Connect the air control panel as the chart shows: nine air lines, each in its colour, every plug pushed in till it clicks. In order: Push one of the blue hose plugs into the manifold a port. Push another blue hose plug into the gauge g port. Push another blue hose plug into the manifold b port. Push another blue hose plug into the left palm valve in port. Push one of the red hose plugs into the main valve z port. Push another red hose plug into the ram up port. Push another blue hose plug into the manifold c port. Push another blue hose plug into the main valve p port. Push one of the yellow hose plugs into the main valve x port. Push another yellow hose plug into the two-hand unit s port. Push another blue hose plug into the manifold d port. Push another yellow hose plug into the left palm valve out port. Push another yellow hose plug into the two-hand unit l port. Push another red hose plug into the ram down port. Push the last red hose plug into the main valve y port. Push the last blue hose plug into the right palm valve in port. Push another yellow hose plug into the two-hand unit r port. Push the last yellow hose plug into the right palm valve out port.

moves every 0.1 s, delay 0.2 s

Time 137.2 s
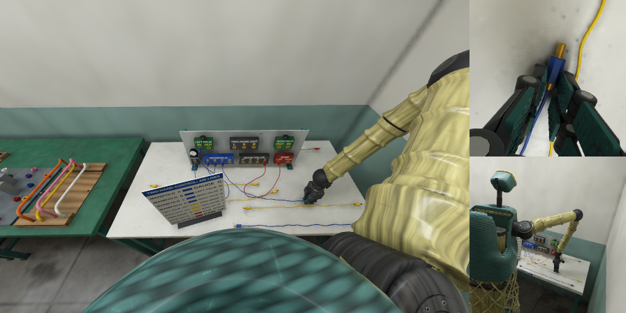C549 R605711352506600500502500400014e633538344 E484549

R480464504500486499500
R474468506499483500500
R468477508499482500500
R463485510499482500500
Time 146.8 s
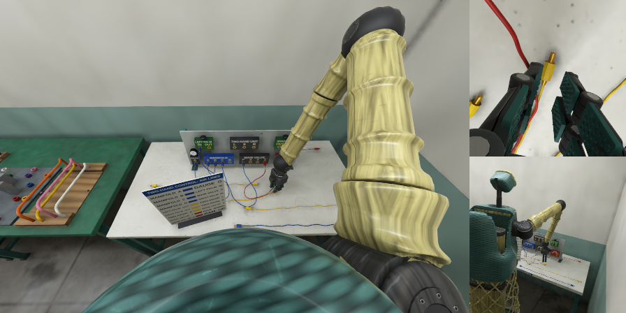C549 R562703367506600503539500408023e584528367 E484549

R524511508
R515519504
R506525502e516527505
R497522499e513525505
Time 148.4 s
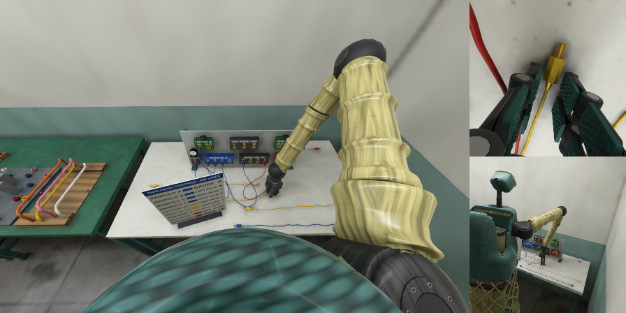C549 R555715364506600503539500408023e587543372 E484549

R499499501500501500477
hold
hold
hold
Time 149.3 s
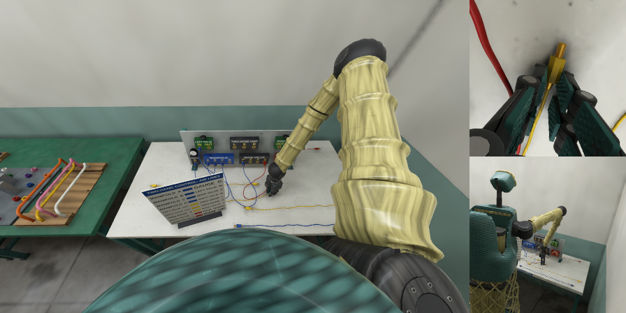C549 R555715365506600503538500408014e587543372 E484549

R500489500
R499477500
R498467497500499500500
R498463495500497500500
R498466494500492500500e485463489
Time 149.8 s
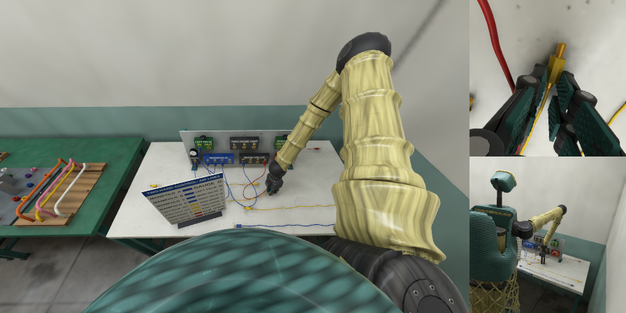C549 R554709364506600503538500408014e586534369 E484549

R498472493499487499500e481469491
R496475491499483499500e482472491
R494476488499482500500e481473490
R491477490500483500500e477474491
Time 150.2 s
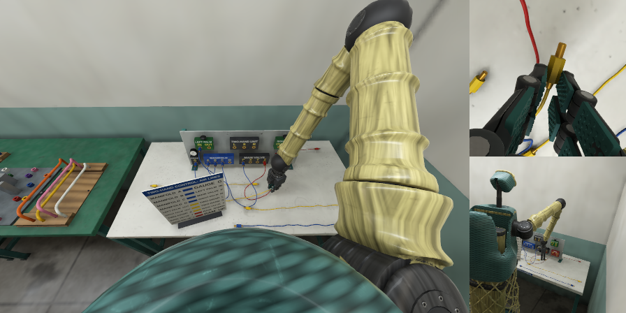C549 R554695362506600504552500415014e580519364 E484549

R487479495500483499500e471476492
R481484504500483499500e461480494
R478489512500483500500e451483496
R477493517500482500500e449488497
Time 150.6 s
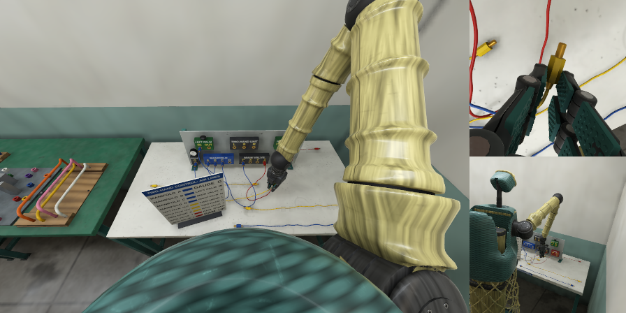C549 R549685359505600505573500432014e568509361 E484549

R477496519500482500500e453493497
R479498520500482500500
R480500521500482501500
R480502520500482500500
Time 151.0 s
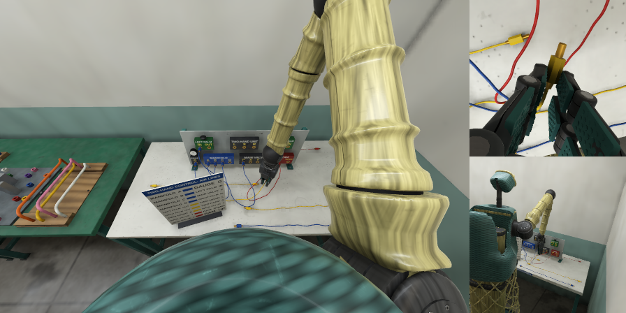C549 R540682366504600506589500454014e546505359 E484549

R480504520500482500500
R481508520500482500500
R484511518501483500500
R490514514501486501500
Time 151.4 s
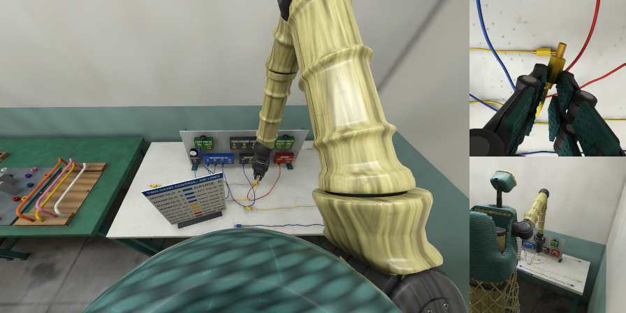C549 R531684375502600506598499481014e531508359 E484549

R494515510500489501500
R497514506500493500500
R498512502
R498506501
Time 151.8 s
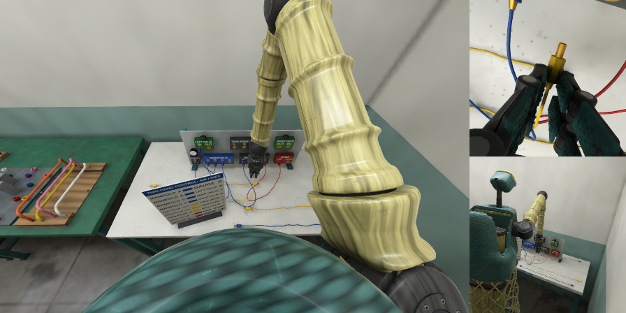C549 R526690381500600506600500501014e529514362 E484549

hold
hold
hold
hold
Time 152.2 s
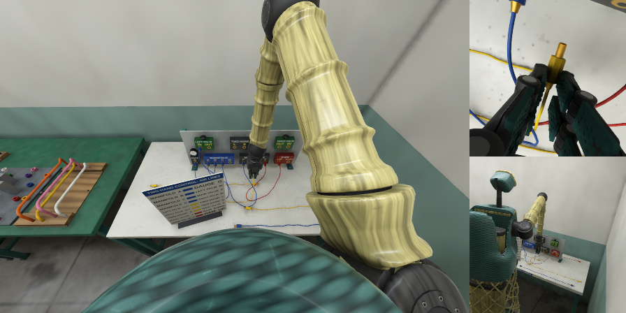C549 R526693381500600507600500502014e530516363 E484549

R497499509
R496499517
R496499518499500500500
R496499518
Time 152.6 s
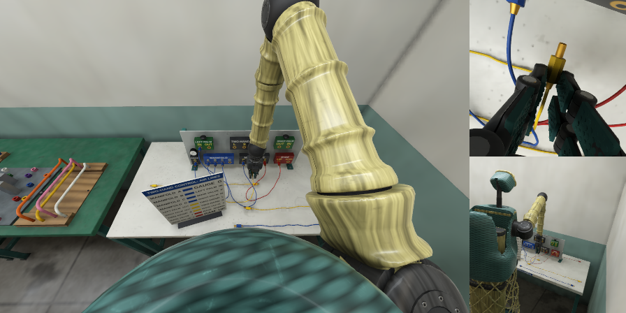C549 R525692384500600507600500502014e526516363 E484549

R498499516
R499499512
R500499509
R500500508
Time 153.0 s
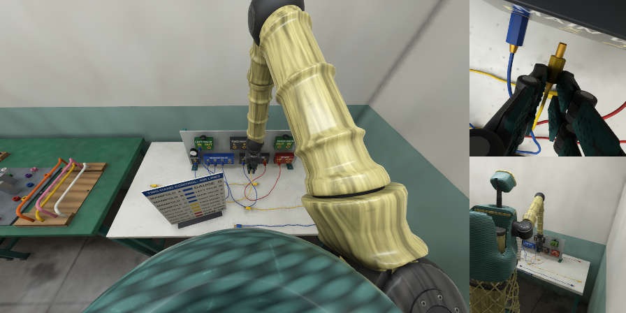C549 R524692391500600506600500502014e521518362 E484549

R500500507
R499499506
hold
R500500504
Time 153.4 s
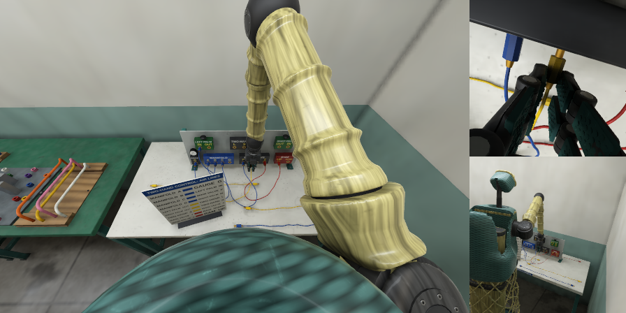C549 R524692394500600505600500502014e519518362 E484549

hold
hold
R500500503506500500500
R500500505510500500500
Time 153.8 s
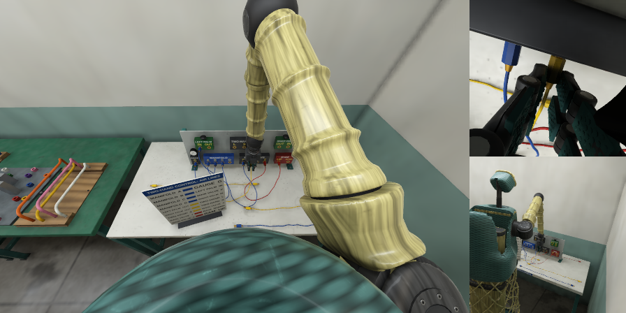C549 R524692395500600505600500502014e519518362 E484549

R500499507507500500500
R500497509504500500500
R499497512503500500500
R499498512
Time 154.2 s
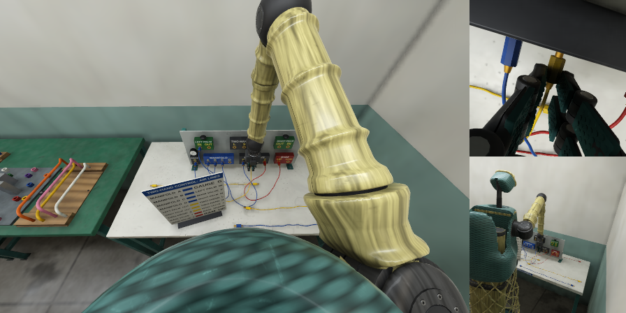C549 R524693395500599513600500502014e526518364 E484549

R500498509
hold
R499499505
R499499502
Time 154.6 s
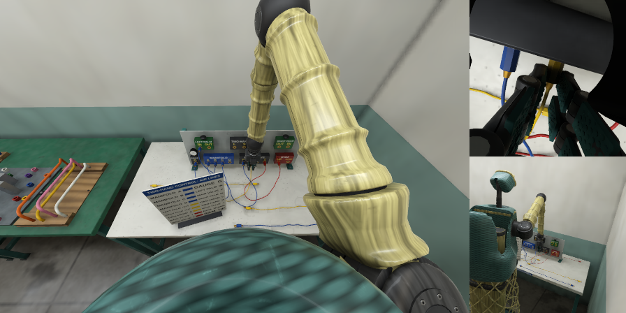C549 R524693397500599513600500502014e526518364 E484549

R500498500
R500498498
hold
hold
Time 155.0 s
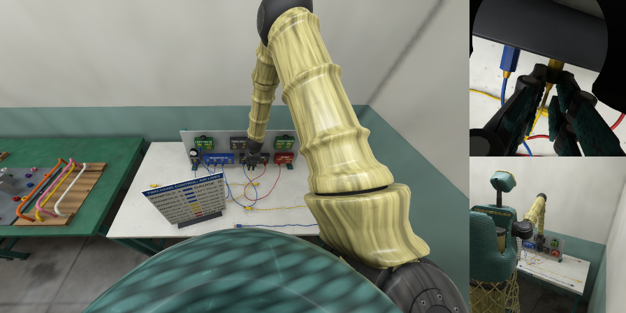C549 R524693396500599514600500502014e528518364 E484549

R499498498501500500516
hold
hold
hold
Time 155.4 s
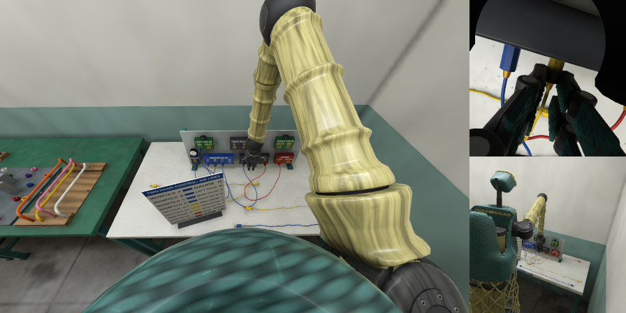C549 R524693396500599515600500502022e529518364 E484549

R500496498
R500487494
R500479490
R500475486
